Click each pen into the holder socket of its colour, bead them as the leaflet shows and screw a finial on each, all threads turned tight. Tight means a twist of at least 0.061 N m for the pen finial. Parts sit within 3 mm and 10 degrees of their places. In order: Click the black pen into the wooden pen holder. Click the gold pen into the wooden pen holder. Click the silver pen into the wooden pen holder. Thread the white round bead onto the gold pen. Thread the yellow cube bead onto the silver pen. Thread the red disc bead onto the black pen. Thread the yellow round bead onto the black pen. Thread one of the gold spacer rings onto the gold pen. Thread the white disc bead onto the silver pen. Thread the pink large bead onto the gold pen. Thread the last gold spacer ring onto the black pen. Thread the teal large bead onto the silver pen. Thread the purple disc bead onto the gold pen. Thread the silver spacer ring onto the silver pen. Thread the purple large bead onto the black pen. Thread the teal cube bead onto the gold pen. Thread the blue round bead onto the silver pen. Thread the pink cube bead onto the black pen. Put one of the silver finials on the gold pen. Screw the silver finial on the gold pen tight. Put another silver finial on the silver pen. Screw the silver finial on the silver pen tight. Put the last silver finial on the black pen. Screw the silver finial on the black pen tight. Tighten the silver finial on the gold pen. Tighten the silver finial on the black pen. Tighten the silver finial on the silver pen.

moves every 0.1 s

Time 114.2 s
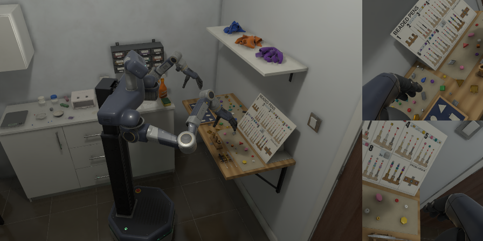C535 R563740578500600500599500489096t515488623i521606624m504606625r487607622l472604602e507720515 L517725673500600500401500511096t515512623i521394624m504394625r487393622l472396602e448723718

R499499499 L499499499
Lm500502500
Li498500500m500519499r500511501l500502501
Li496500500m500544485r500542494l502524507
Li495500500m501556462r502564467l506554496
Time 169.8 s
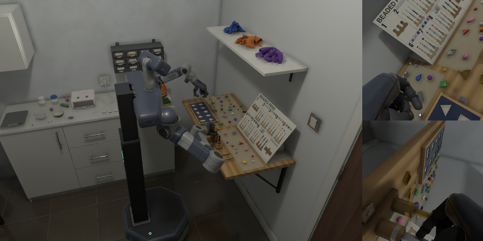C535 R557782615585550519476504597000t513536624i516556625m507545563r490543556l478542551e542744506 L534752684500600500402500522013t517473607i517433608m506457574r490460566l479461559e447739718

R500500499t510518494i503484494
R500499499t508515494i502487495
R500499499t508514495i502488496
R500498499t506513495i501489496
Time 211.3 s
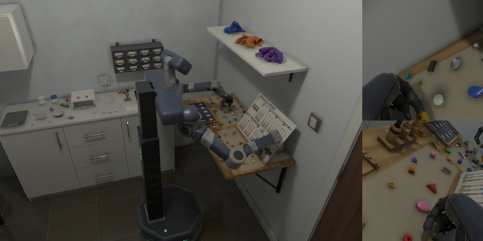C535 R617796582500600500455500589014t517527607i517567608m506543574r490540566l479539559e570748516 L586782698501600501413501451003t518467606i518443608m506455565r490459559l478459553e493753718

L483486449499502501500e514496499
L482485450e519496497
L482485450500502501500e524496495
L482485449e529496493
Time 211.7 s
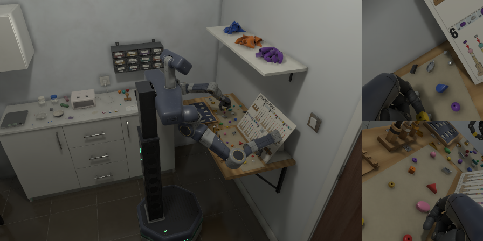C535 R617796582500600500455500589014t517527607i517567608m506543574r490540566l479539559e570748516 L579776676500600501412501453003t518467606i518443608m506455565r490459559l478459553e500751716

L483486449e535496489
L483486450499501500500e538491486
L482485450499502500500e541476487
L482485450500502501500e545462487
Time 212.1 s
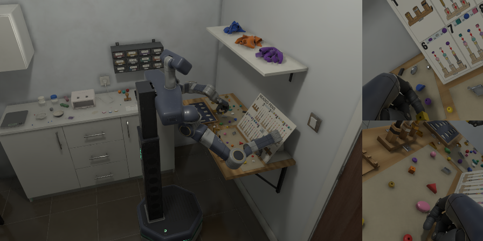C535 R617796582500600500455500589014t517527607i517567608m506543574r490540566l479539559e570748516 L571769655501600500411501455003t518467606i518443608m506455565r490459559l478459553e516746712

L482486450500502501500e547455481
L482486450e546453474
L482485450500501501500e544451466
Re501501502 L482485450500501501500e539451459
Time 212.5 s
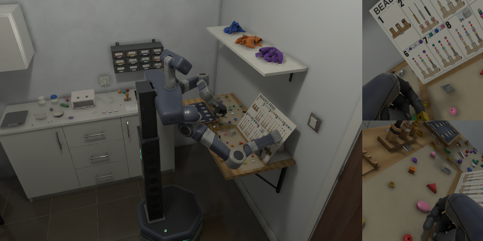C535 R617796582500600500455500589014t517527607i517567608m506543574r490540566l479539559e570748516 L564763633500600501410501457003t518467606i518443608m506455565r490459559l478459553e536725700

L483486454t499498499i501505497r500499499e530451458
L485488460499501500500e519454460
L489494471e510465470
L493499482e504477480
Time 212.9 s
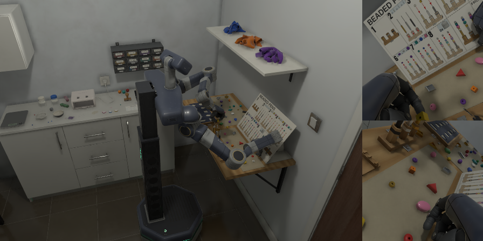C535 R617796581500600500455500589014t517527607i517567608m506543574r490540566l479539559e570748516 L559759617501600500410501457002t518467606i518443608m506455565r490458558l478459553e546705682

L496501492e501489491
hold
hold
hold
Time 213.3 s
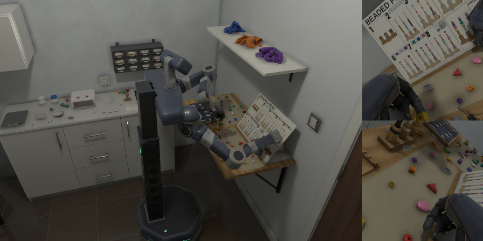C535 R617796582500600500455500589014t517527607i517567608m506543574r490540566l479539559e570748516 L558760616500600500410500457002t518467606i518443608m506455565r490458558l478459553e547702680

hold
hold
L498500502
hold
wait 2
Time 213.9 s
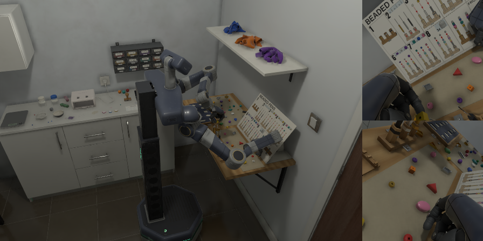C535 R617796582500600500455500589014t517527607i517567608m506543574r490540566l479539559e570748516 L558760616500600500409500457002t518467606i518443608m506455565r490458558l478459553e547703680

L501499500e499498502
L503499500e498494502
L502500501e498495502
L500500501e498496502
